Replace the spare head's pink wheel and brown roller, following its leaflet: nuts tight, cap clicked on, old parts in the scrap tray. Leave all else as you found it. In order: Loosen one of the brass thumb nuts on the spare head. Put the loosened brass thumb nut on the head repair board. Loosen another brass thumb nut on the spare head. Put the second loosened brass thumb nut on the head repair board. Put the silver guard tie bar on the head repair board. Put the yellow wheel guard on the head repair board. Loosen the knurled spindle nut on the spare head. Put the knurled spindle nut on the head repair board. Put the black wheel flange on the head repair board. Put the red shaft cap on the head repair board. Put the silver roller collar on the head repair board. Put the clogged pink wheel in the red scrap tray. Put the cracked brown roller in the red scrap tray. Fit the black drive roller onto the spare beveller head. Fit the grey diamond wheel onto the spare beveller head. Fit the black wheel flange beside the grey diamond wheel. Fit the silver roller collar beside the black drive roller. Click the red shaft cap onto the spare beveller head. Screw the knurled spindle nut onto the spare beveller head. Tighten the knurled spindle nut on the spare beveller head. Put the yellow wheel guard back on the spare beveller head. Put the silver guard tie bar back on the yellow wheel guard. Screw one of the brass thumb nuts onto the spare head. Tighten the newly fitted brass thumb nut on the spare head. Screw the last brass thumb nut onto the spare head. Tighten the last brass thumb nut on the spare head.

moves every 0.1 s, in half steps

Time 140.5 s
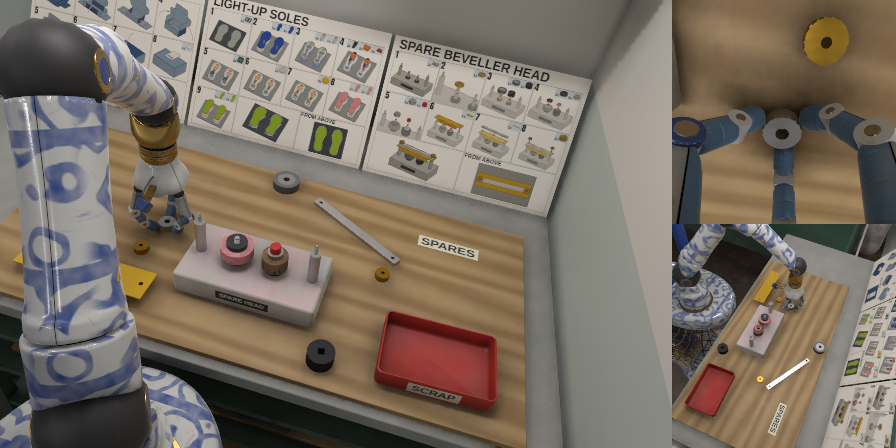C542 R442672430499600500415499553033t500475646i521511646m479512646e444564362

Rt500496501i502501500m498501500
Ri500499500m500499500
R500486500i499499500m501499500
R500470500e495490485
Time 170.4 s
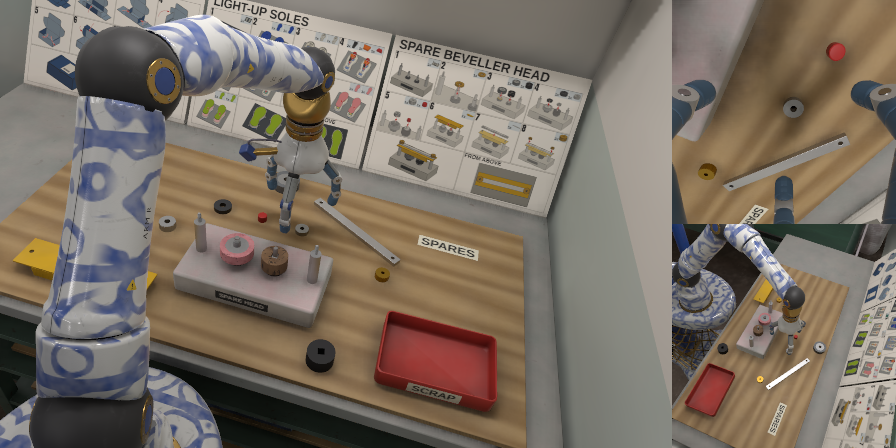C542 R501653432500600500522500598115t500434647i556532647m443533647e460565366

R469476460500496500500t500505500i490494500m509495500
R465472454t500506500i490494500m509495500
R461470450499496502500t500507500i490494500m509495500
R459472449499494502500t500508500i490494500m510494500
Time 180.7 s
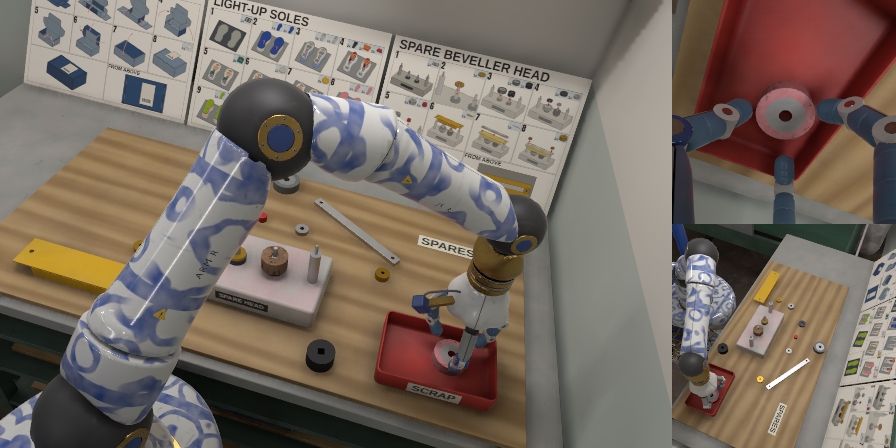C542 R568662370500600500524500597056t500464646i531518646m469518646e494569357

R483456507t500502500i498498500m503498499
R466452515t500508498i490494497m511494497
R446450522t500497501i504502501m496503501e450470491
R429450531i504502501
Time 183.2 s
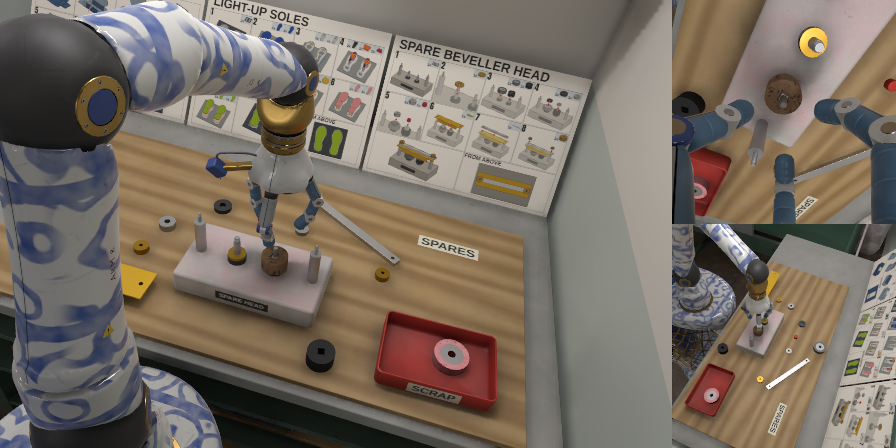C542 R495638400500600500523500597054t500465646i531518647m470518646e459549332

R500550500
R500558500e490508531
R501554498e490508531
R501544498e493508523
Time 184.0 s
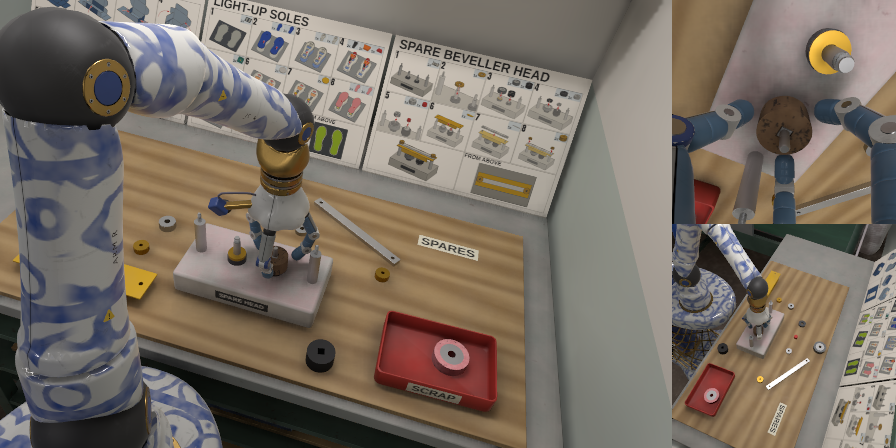C542 R495656400500600500523500597054t500465646i531518647m470518646e457552341

hold
Rt500502501i497498500m501499501
Rt500504501i495497500m503498501
Rt500505500m504497500
Rt500506500i495497500m505497500
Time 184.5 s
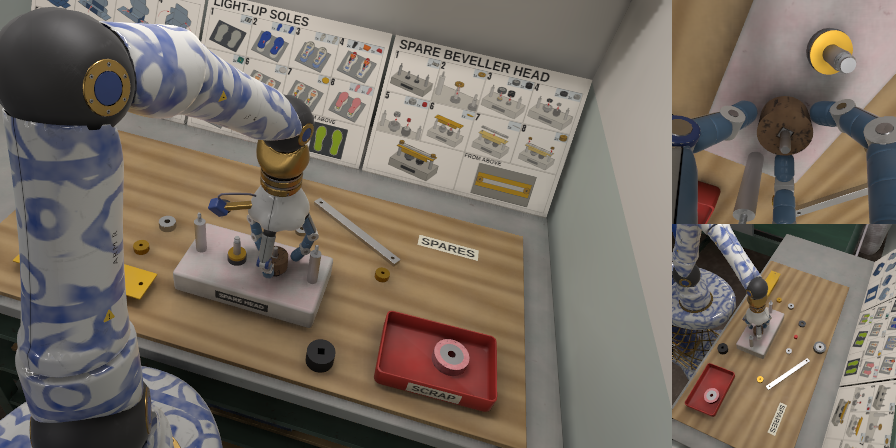C542 R495656400500600500523500597047t500468647i527516647m472516647e457552341

Rt500506500i495497500m505497500
Rt500506500i499500500m504497500
Rt500501500m505497500
Rt500508497i490494496m509495496
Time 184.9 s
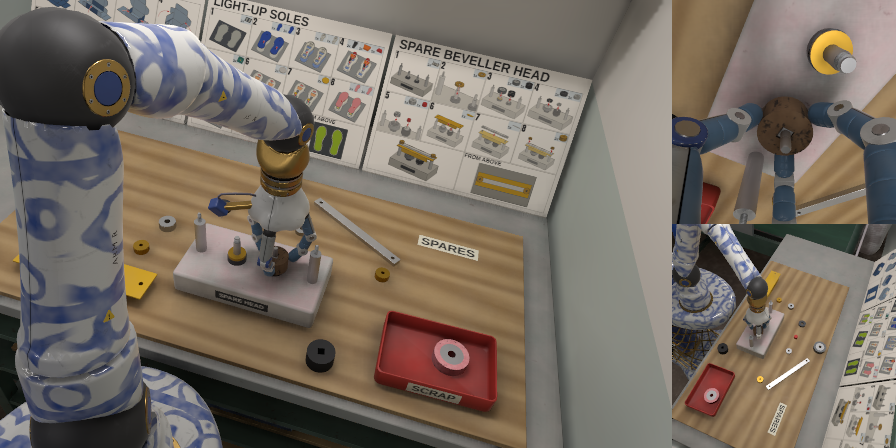C542 R495656400500600500523500597041t500472648i526515647m476514647e457552341

Rt500514494i481488492m516491492
Rt500516493i480488491m517490491
Rt500515494
hold
hold
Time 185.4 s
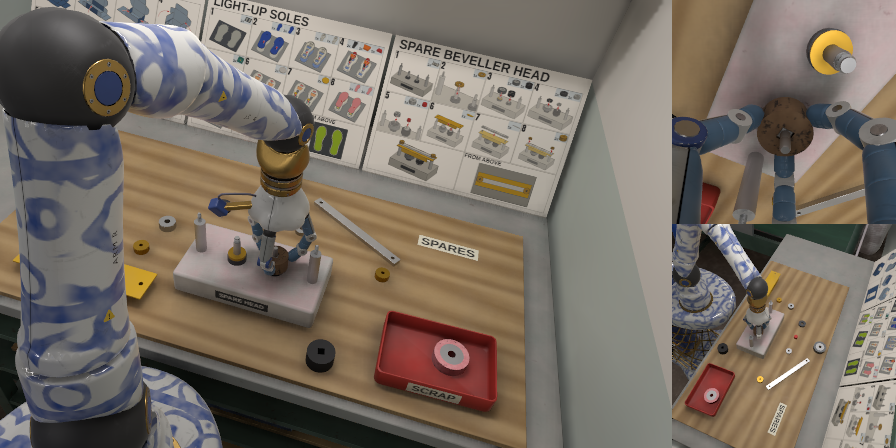C542 R495656400500600500523500597038t500474647i524515647m477514646e457552341

R500486500
R500472500
R498466499
R500464500
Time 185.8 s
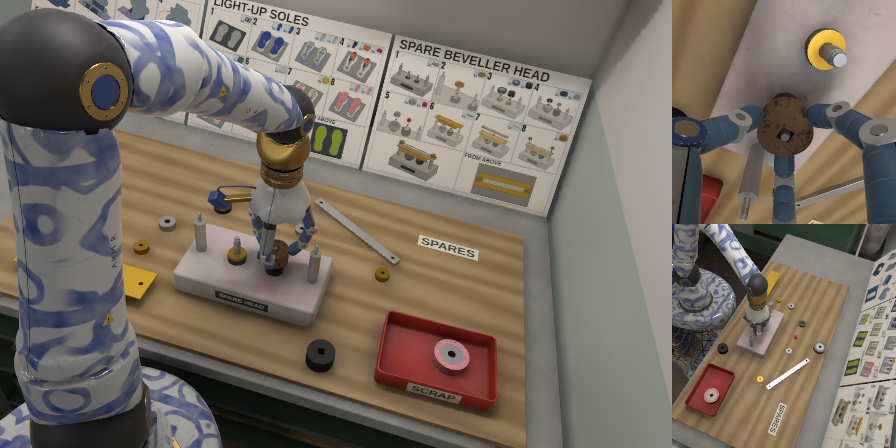C542 R495651400500600500523500597038t500474647i524515647m477514646e458551338

R500464500t500516494i479486490m519489491
R500462500t500518492i477485488m522488489
R504456498500498500500t500520491i475484486m524487487
R511452494500494500500
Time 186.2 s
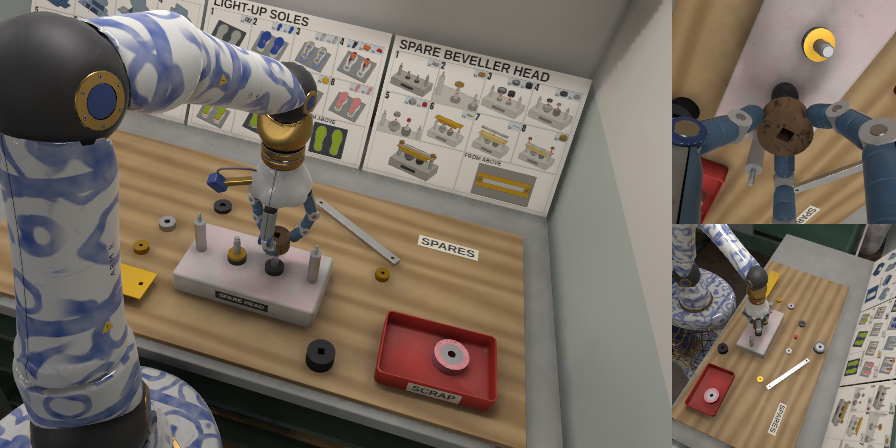C542 R495644400500600500523500597038t500474646i524514647m477514646e459550333

R527452484499488502500
R545458475499482502500
R565472464500470500500
R580490453500458500500
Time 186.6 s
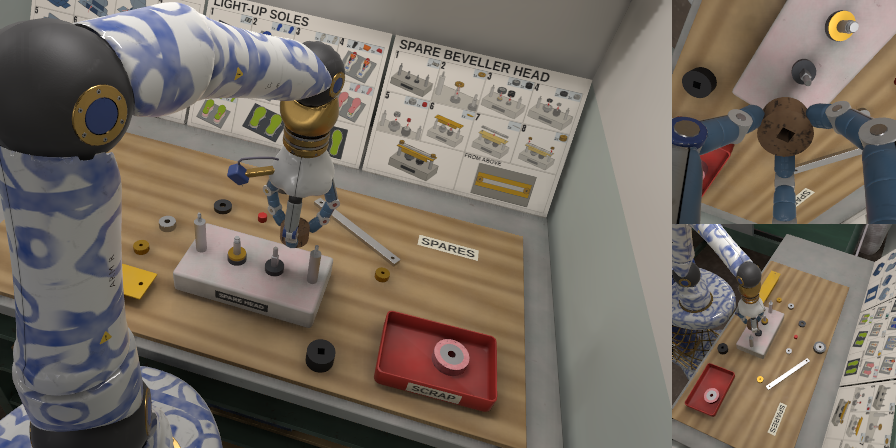C542 R504635395500600500508500600038t500474646i524514647m478514646e461549330

R590504448500452500500
R591516449500450500500
R590524451500450497500
R588530449500450497500
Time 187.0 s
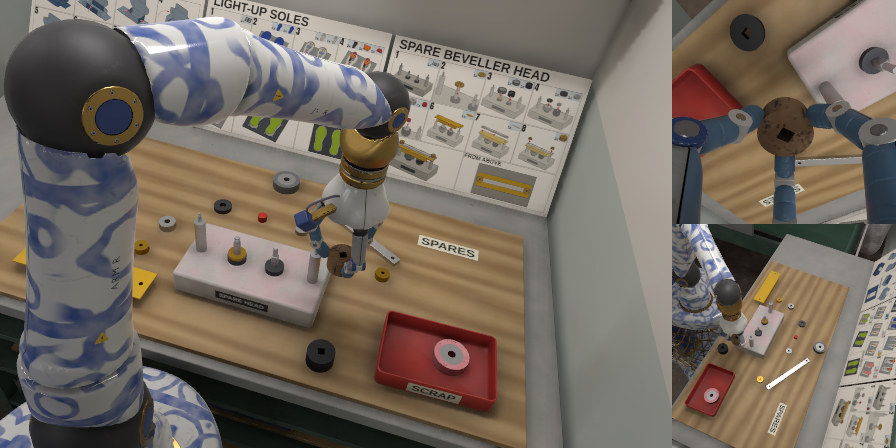C542 R521637385499600500477500597038t500474646i524514647m478514646e465550334

R588534449500450497500
R588538449500450497500
R584542451500452497500
R579544454498456499500e547524540
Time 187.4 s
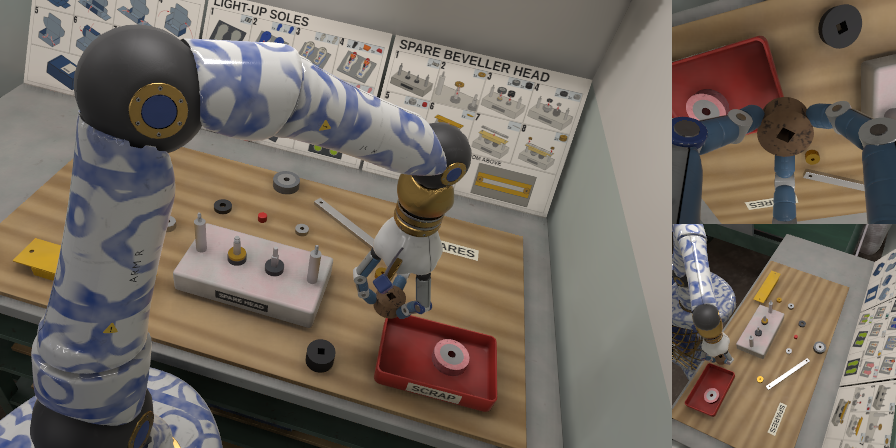C542 R540644375499600500444500583038t500474646i524514647m478514646e473554342

R568542461498466499500e545524536
R555540470501478498500
R538532480501490498500
R523526486500496497500
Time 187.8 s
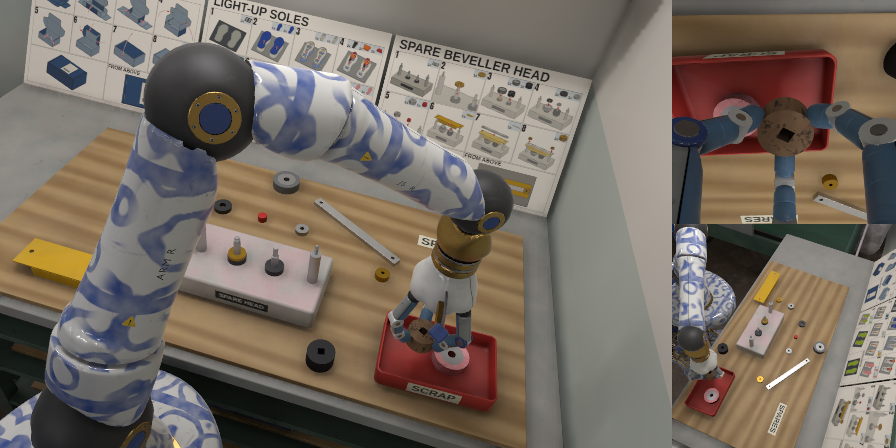C542 R554654367499600500427499568038t500474646i524514647m478514646e482558348

R511514494t500517493i478485488m520489490
Rt500515494i480487490m518490492
R500500500t500514495i481487491m517491493
hold
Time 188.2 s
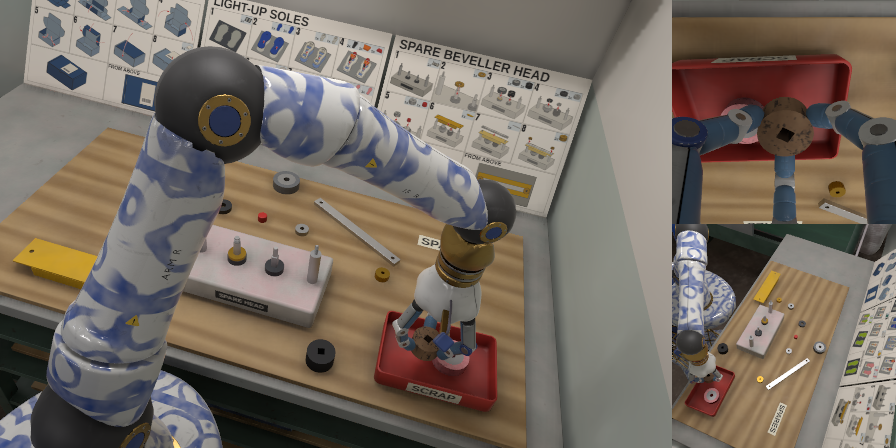C542 R555656366500600500427500568038t500474647i524514647m477514646e483559348

R500502500500498500500
R499512502500490500500
R499524502500484500500
R500536500500486500500
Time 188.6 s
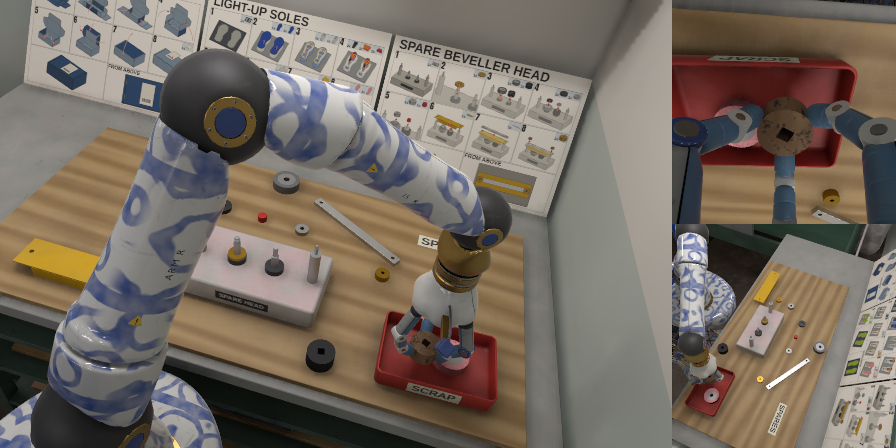C542 R555658366500600500423500563038t500473647i524514647m477514646e484560349

R500542500500492500500
R500538500t500515494i480487490m518490492
R498530499t500517493i478486489m520489490
R500522500t500519492i475485487m522488488
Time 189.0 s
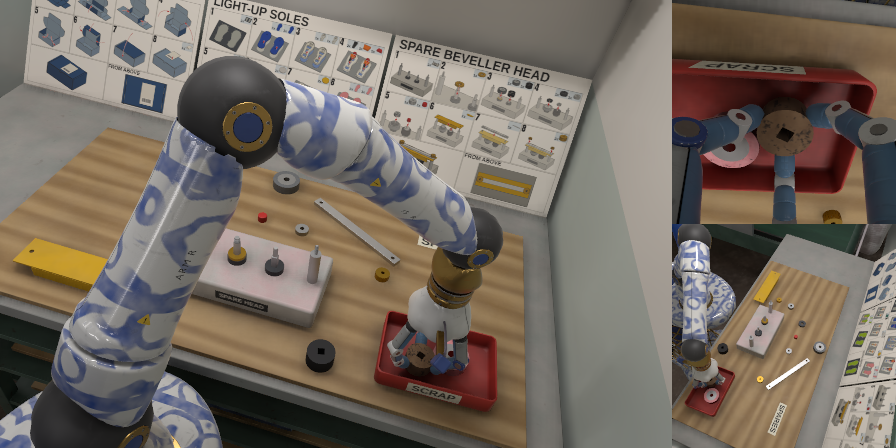C542 R555667366500600500420500561038t500474647i524514647m478514646e487562351

R500516500t500514494i481488491m517491492
R500510500
Rm516491493
hold
hold
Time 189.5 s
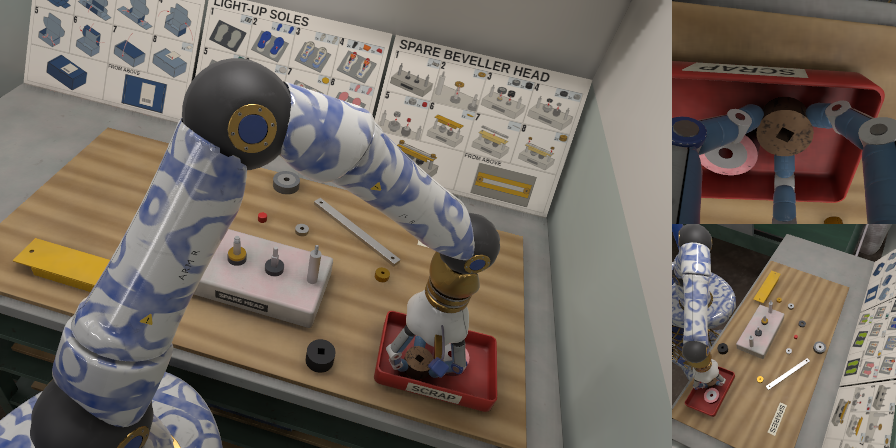C542 R555669366500600500420500560038t500473646i524514647m478514646e488563352

Rt500507498i490494496m509496497
Rt500501500i500500501m501500500
Rt500499500i501500500m499500500
Rt500498500i501501500m499501500
Rt500498499i501501499m499501499
Rt500498500i502501500m498501500
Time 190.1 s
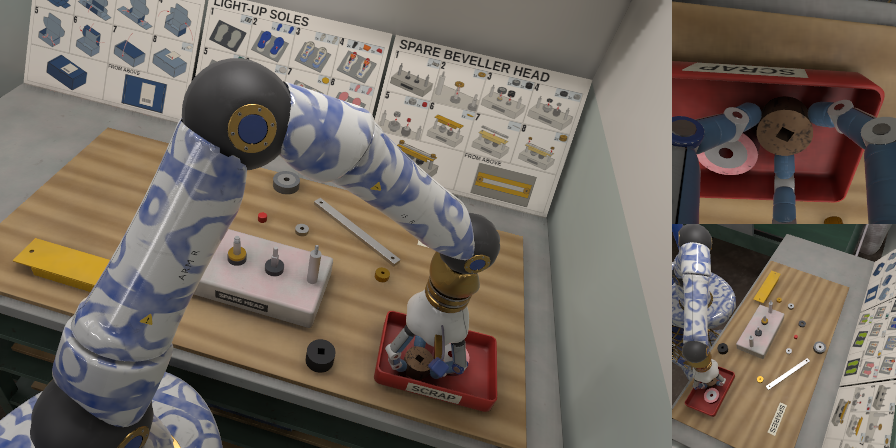C542 R555669366500600500420500561043t500471647i526515647m475515647e488562352

Rt500497500i503501500m498501500
Rt500498500i502501500m498501500
Rm498501500
hold
R500492500
R500480500m499500500
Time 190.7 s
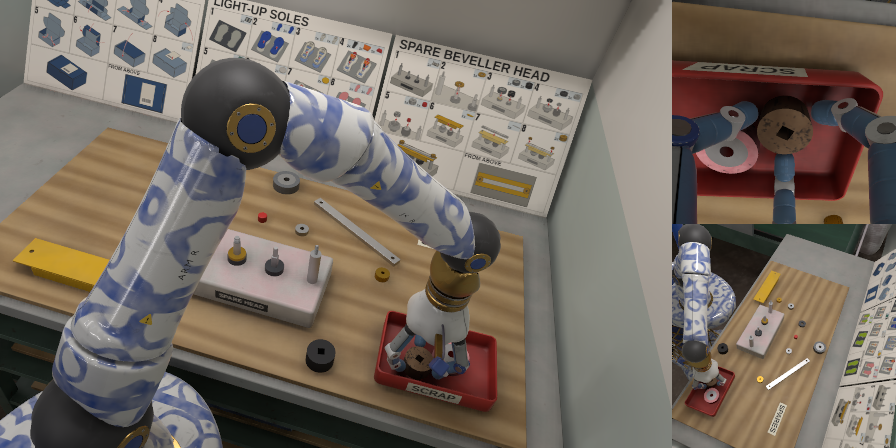C542 R555668366500600500420500561049t500468646i529516647m473516646e488562351

R500470500
R500466500
R497466500t500497500i502501500m497501500
R494468500
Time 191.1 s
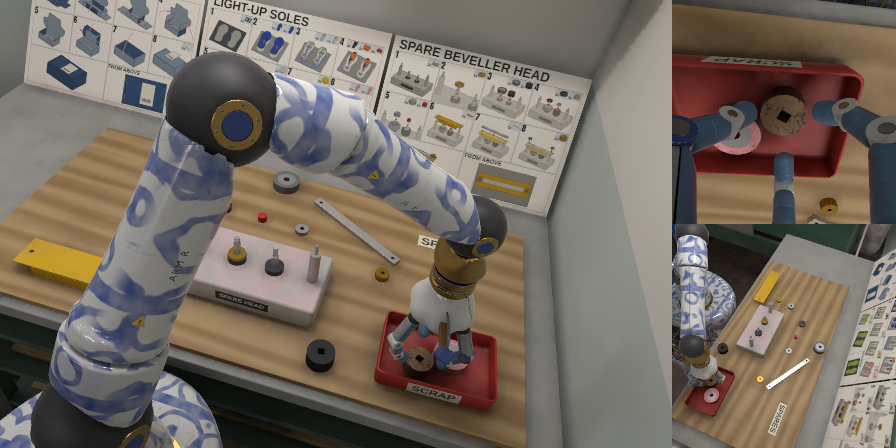C542 R555661366500600500420500561051t500467646i529517647m471517647e485560349

R482472500500504500500m498501500e477488490
R463482500500510500500e466484487
R439492500500520500500e456476478
R420500497500532500500
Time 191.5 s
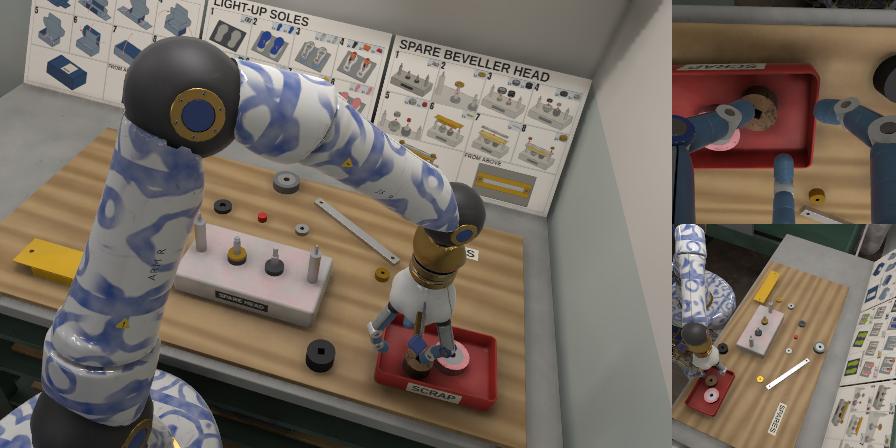C542 R545658366501600500427501569054t500465647i531517647m470517647e478556345

R409506498500540503500
R402512497500544503500
R406514498499542502500
R418512498499534502500
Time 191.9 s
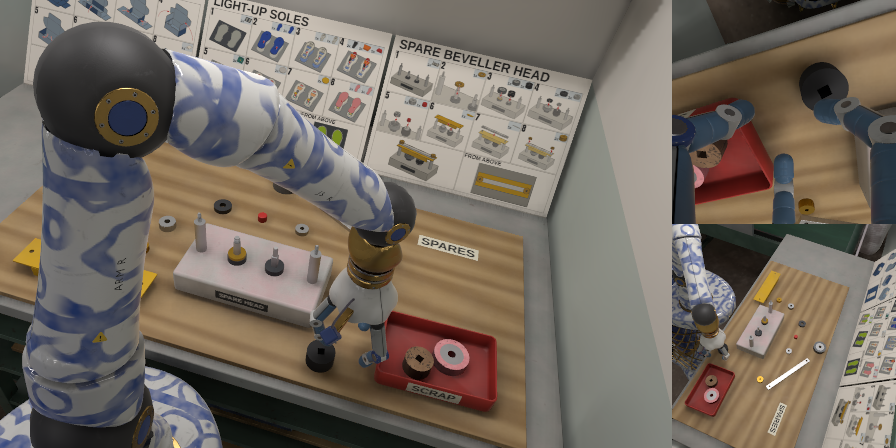C542 R526660365501600500451500587054t500465647i531517647m470517647e468550335

R436510498500524503500
R453508499500512503500
R472504499499504502500
R489502501
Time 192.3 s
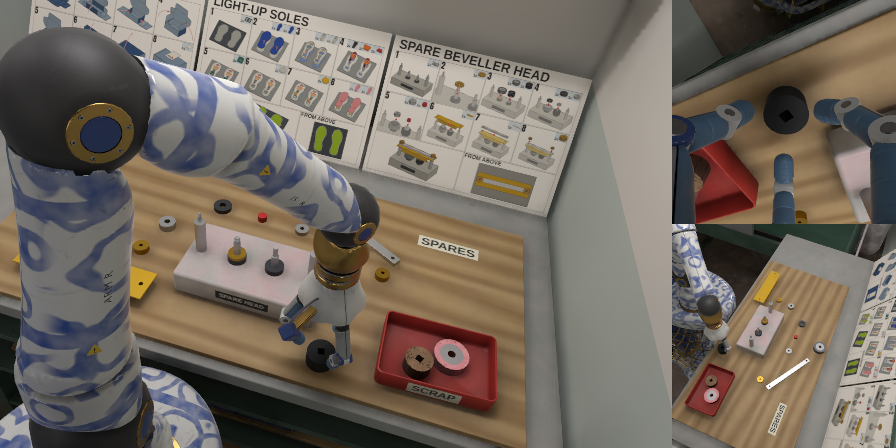C542 R517662365501600500459500591054t500465647i531517647m470517647e465549327

R497500500
hold
hold
R500510503502488501500
R502522504502478501500
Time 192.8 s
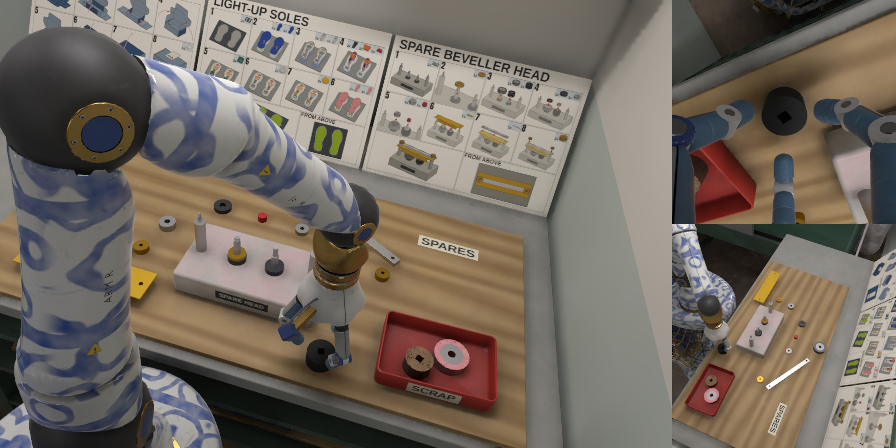C542 R517662365500600500456500590054t500465647i531517647m470517647e465549328

R503528503500482500500
R502530501
R500526500500498500500
R500520500
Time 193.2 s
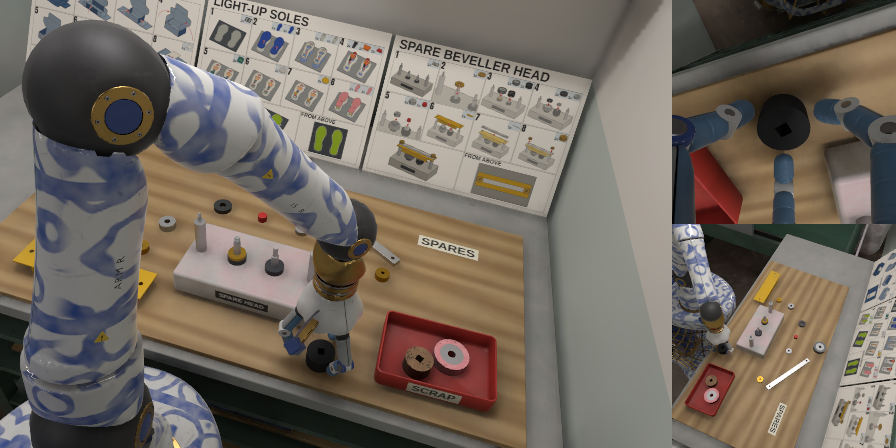C542 R517669366499600500449500586054t500465647i531517647m470517647e466550335

hold
R500504500
hold
R500500500t500505500i495497500m504498500
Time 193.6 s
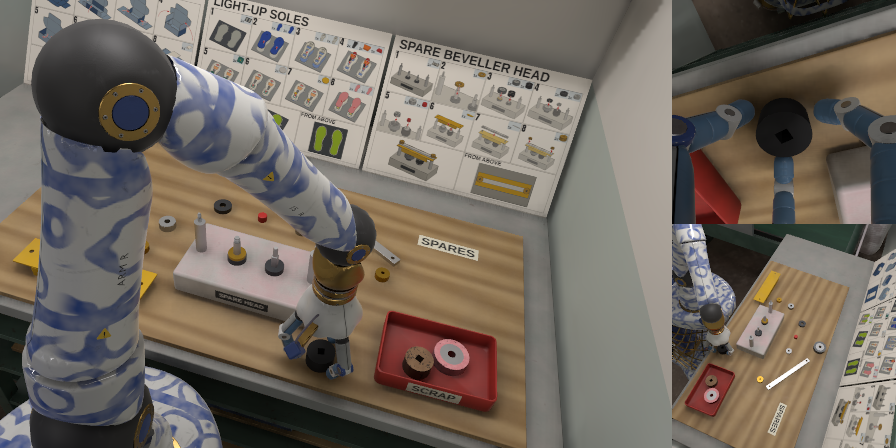C542 R517670366499600500449499586054t500465647i531517647m470517647e467551336

hold
Rt500505500i495497500m504498500
Rt500505500i495497500m504498500
Rt500505500i495497500m504498500
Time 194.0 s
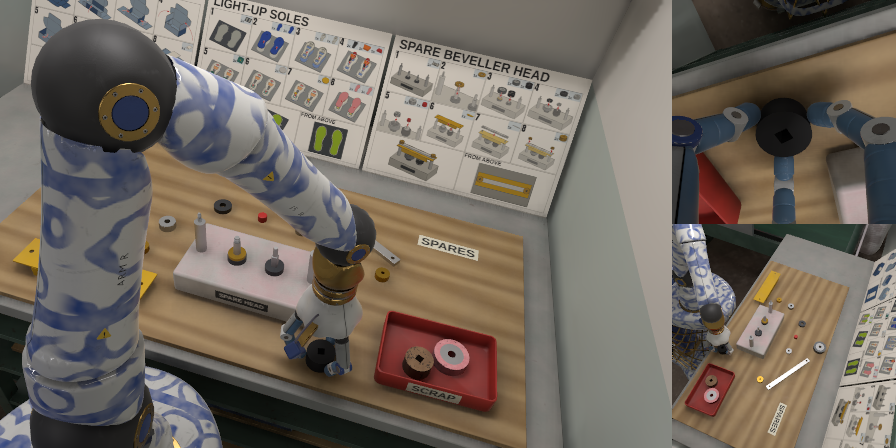C542 R517670366499600500449500586043t500471647i525514647m474515647e467551336

Rt500499500i499500500m504498500
Rt500504499i494497498m504497499
Rt500512496i485491493m513492494
Rt500516494i481489491m517490492
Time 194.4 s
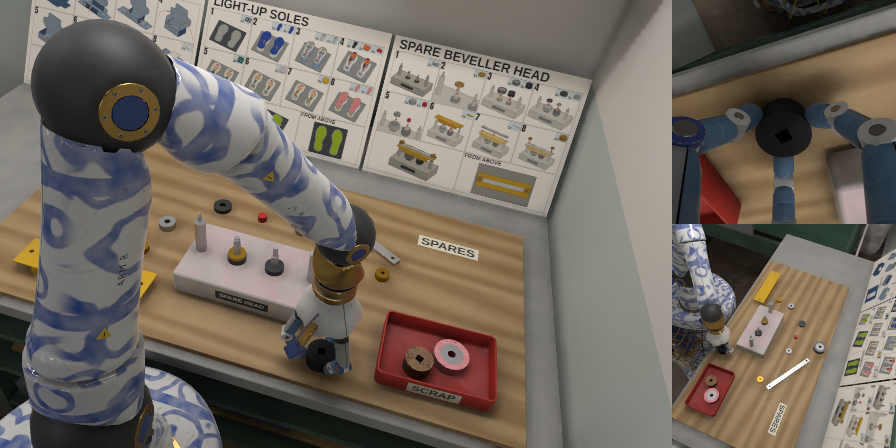C542 R517670366499600500449499586040t500472647i524514647m475514647e467551336

hold
hold
hold
R500484500t500513495
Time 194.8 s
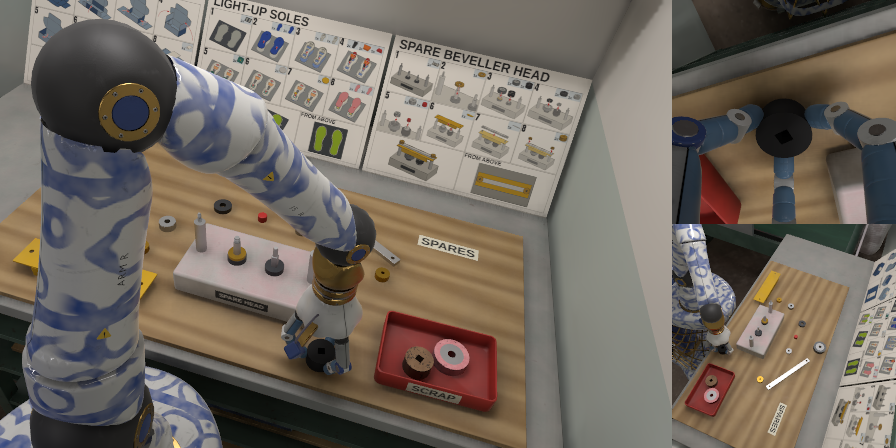C542 R517670366499600500449500586038t500473646i523514647m476514646e467551336

R497466503500504500500
R492450512500522500500
R487442521500544500500
R481440531500568500500t500514494i482488491m518490491
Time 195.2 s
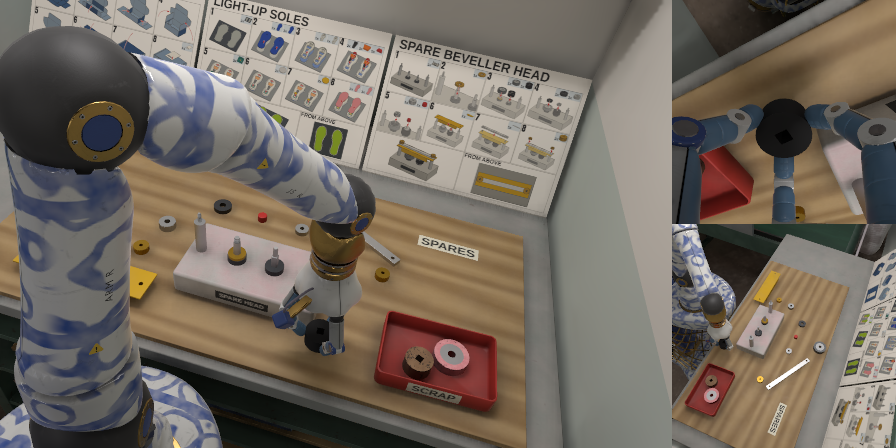C542 R516661368500600500463500593038t500473646i523514646m476514646e465549327

R475444542500586500500t500516493i479487489m520489490
R468450549499594502500t500518492i477486487m523487488
R464454554500598503500t500519492i476485487
R465460557500600503500
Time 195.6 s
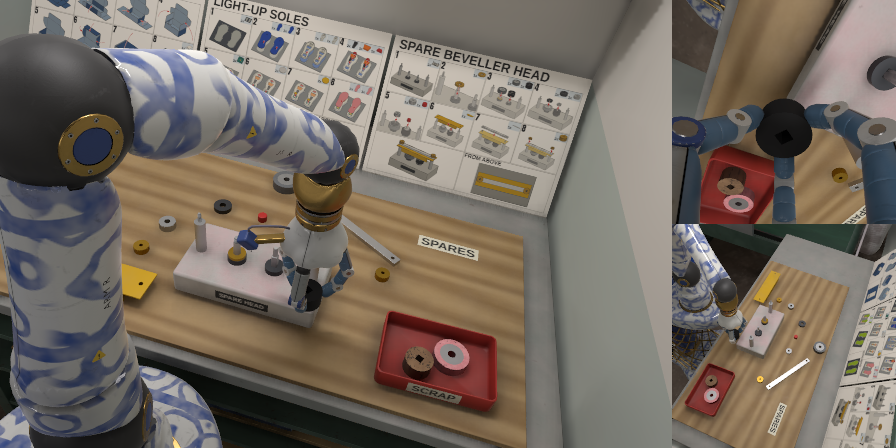C542 R508648379500600501536499593038t500473646i523513646m476514646e463548322

R463466558500598500500
R462470562500596500500
R462474560502592501500
R463478558502578501500
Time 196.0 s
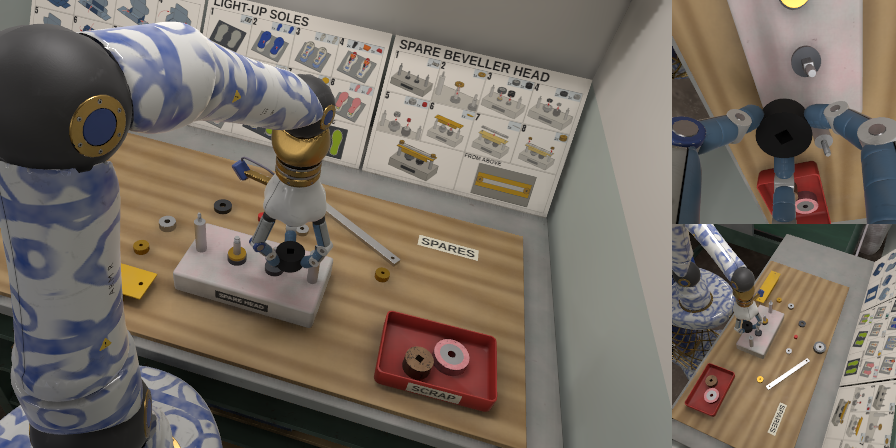C542 R500642392501600500587499550038t500473646i523513646m476514646e461548326

R467484554500560500500e481506534
R473492543500536500500
R480500530502516501500
R491502513
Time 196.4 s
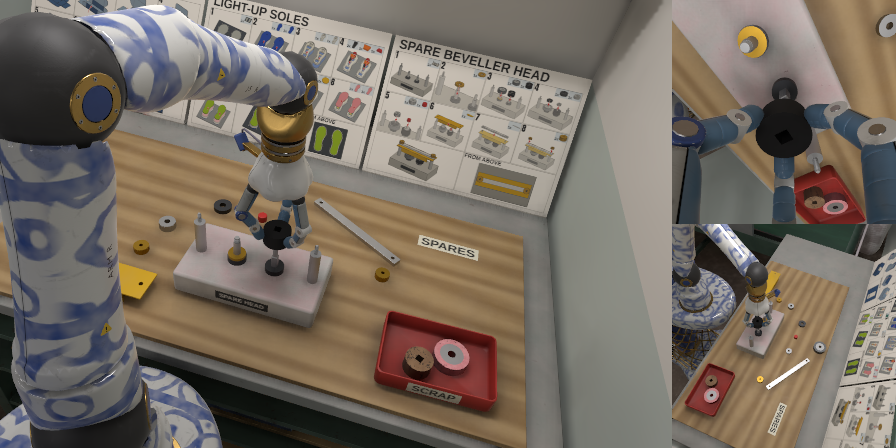C542 R495641400500600500596500528038t500473646i523513646m476514646e458549333

hold
hold
hold
R500512500
R502526501
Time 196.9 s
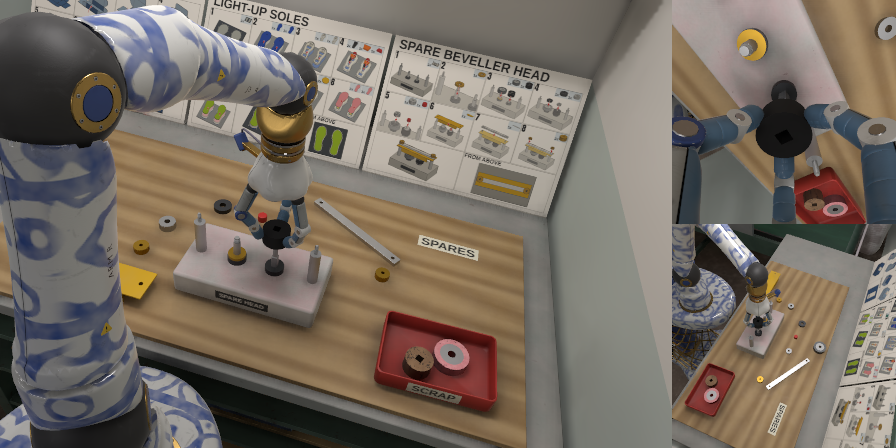C542 R495641400500600500596500529038t500473646i523513646m476514646e458550333

R502534501
R500534500
R501528498
R500520500
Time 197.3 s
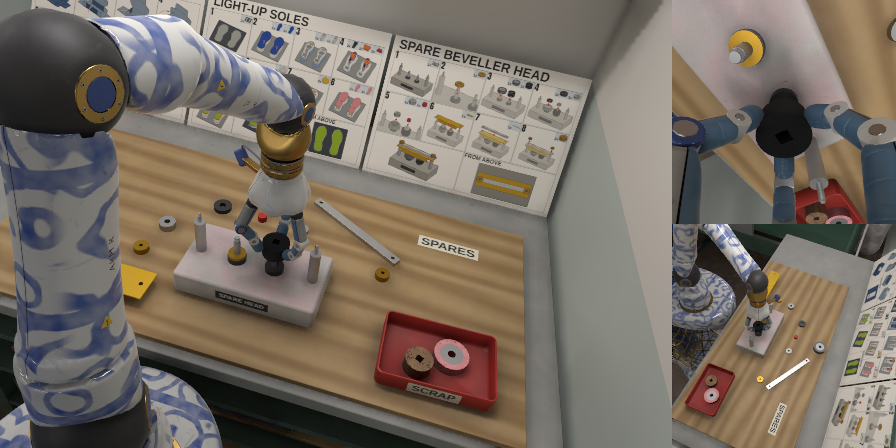C542 R495649400500600500596500529038t500473646i523513646m476514646e457551337

R500514500t500516493i479487489m520488490
R500514500t500513495i483490492m516490493
hold
hold
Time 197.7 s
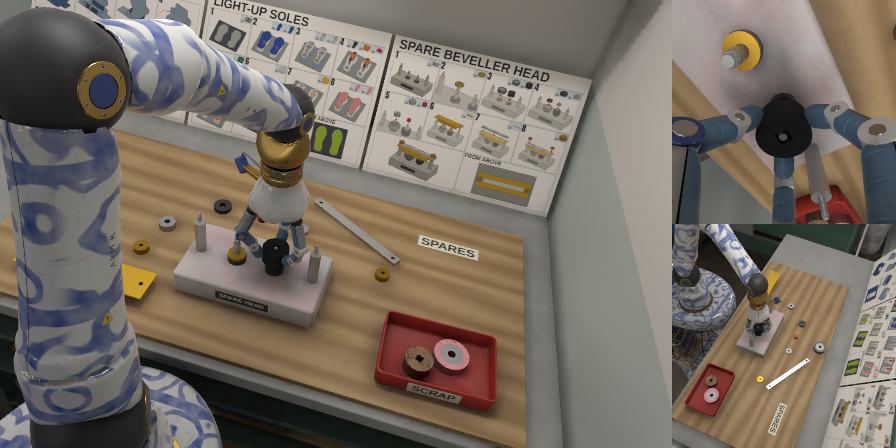C542 R495652400500600500596500529038t500473646i523513646m476514646e457551339

hold
R500508500
R500518500
R500522500
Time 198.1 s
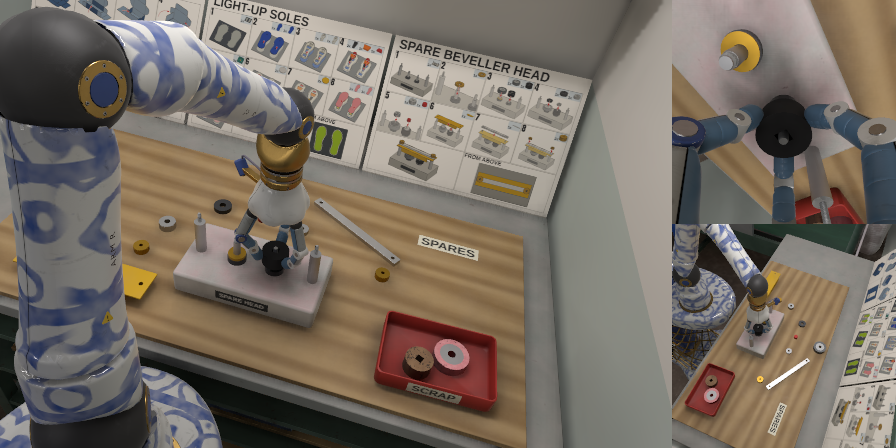C542 R495654400500600500596500529038t500473646i523513646m476514646e457551340

R500516500
R500510500
hold
hold
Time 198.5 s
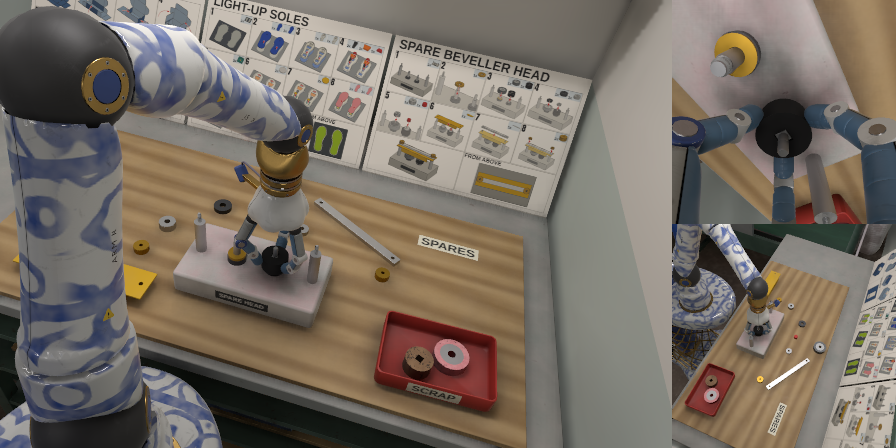C542 R495656400500600500596500529038t500473646i523513646m476514646e457552341

Rt500511496i486491494m514492494
Rt500504499i495497499m505497499
Rt500499500i501500500m499500500
Rt500499500i501501500m499501500
Rt500498500i501501500m499501500
Rt500498500i502501500m498501500
Rt500498500m498501500
hold
Rt500499500i502501500
Rt500499500
R500498500
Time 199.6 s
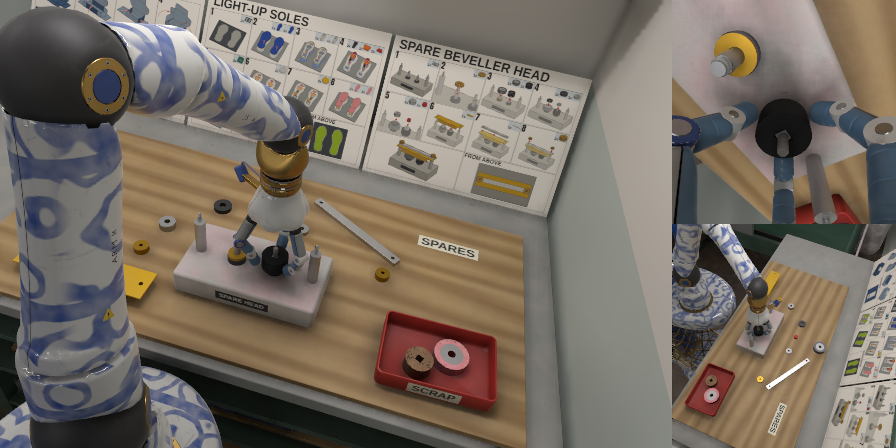C542 R495656400500600500596500529047t500468647i527516647m472516647e457552341

R500486500
R500474500t500498500i502501500m498501500
R500464503t500492500i507504500m493504500
R501460508t500491500i507504500m492505500
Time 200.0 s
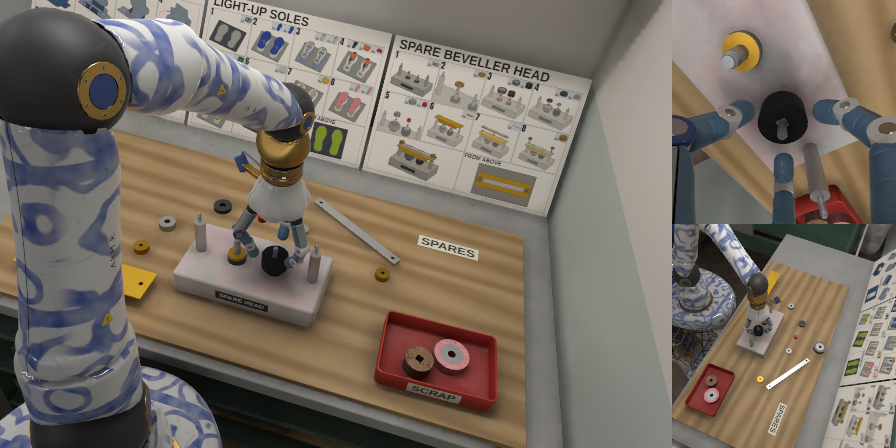C542 R495650401500600501596500529056t500463647i531518647m469518647e457551339

R501462527500494500500
R501468548500488500500m497502500
R501484572498476499500
R501498591500466500500
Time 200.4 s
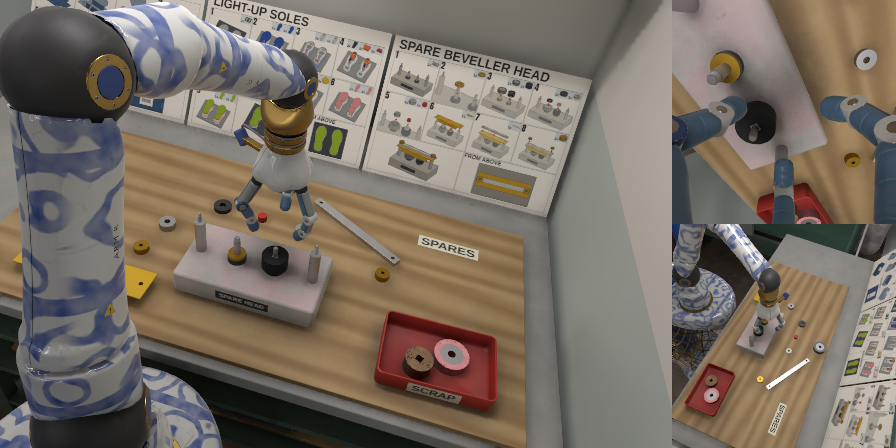C542 R495645412501600500591500541066t500459647i535520647m464520647e456553344

R503512600500458500500
R503520603500454500500
R503526603503454500500
R502530602503454500500
